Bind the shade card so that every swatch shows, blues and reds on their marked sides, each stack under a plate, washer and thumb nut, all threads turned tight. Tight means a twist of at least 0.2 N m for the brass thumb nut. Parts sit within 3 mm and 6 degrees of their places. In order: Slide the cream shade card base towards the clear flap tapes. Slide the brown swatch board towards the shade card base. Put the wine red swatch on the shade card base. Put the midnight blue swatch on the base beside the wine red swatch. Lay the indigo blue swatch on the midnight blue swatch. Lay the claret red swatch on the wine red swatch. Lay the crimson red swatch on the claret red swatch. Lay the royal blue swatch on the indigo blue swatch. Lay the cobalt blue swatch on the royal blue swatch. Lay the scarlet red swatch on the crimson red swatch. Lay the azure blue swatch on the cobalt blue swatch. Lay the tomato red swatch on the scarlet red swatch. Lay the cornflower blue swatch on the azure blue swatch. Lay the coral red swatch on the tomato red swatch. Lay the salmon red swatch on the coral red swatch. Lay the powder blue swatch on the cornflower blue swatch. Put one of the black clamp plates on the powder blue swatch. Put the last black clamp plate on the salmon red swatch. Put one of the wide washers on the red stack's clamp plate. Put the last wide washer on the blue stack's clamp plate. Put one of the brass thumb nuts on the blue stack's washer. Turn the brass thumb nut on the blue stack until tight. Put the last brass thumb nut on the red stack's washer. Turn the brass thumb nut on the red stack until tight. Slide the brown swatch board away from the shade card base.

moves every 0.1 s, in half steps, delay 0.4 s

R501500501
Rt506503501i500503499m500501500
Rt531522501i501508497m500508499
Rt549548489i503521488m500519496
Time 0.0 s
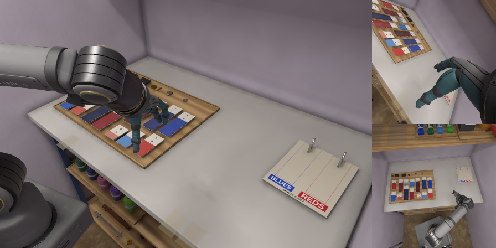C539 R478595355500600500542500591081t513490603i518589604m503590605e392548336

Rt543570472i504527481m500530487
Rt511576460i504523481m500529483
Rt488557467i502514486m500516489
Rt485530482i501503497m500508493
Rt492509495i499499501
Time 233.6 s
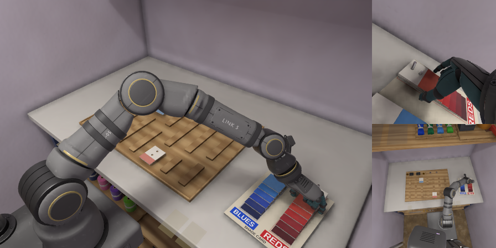C539 R574659358519596518569499427043t513501605i512578606m506536559e474581370

R414440536
R386458547499496501500
R370476554
R362492557499496501500
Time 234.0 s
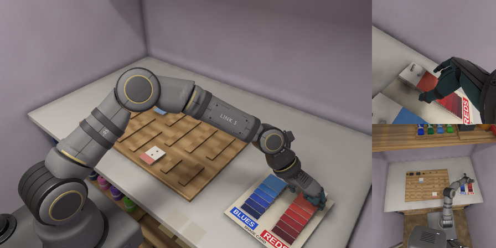C539 R572655359519596518569499427044t513501605i512578606m506536562e472579370

R359498557499496501500
R357500559
R357500559497496503500
R357500559
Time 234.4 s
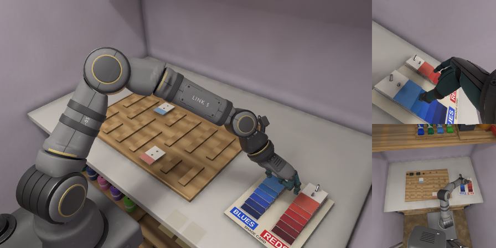C539 R555648366519597518570499429044t513501605i512578606m506536562e458569373

R357500559497496503500
R359500557
R357500559499496501500e381496469
R359500557
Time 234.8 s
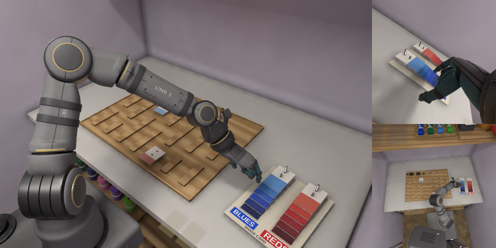C539 R533648375519597517572499430044t513501605i512578606m506536562e438565376

R359500560499496501500
R360500559
R359500560499496501500
R359502560500496503500
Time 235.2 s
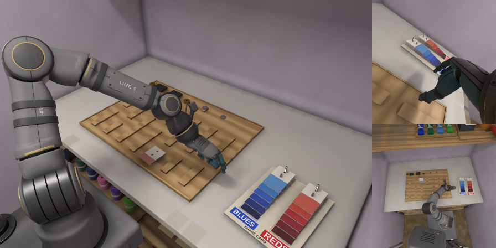C539 R510648384518597517573499432044t513501605i512578606m506536562e418564374

R362508557
R366518556500496503500
R386530547
R415542537499498501500
